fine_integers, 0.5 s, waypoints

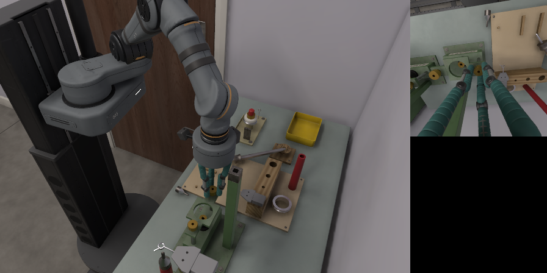R 493 -101 143, 0 -1 -100, -51 86 0, 23. Base. Camera 654 -574 805, -26 68 -68, 93 36 0
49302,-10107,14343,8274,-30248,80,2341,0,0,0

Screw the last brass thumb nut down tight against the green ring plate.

49385,-10037,14330,-7872,-30447,63,1462,-1,-8,0
